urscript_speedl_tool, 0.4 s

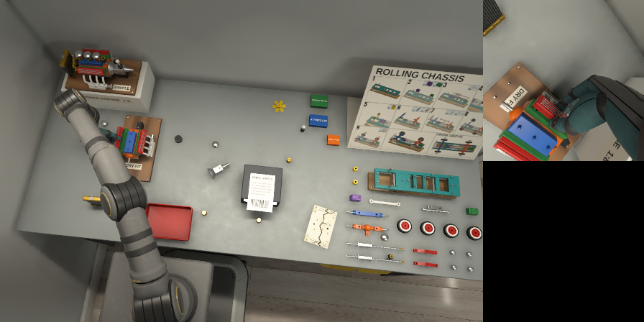R -394 1061 422, 67 74 -8, -72 68 14, 12, tips 12 25 105, 17 49 106, 3 51 105. Base. Camera 1153, 0 95 31, 100 0 0

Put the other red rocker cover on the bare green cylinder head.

speedl(in_tool([0.001, 0.000, 0.010, 0.00, 0.00, 0.00]), a=5)
rq_move(253)
set_thumb([0.000, 0.000, 0.000])
set_index([0.000, 0.000, 0.000])
set_middle([0.000, 0.000, 0.000])
set_base([0.000, 0.000, 0.000])
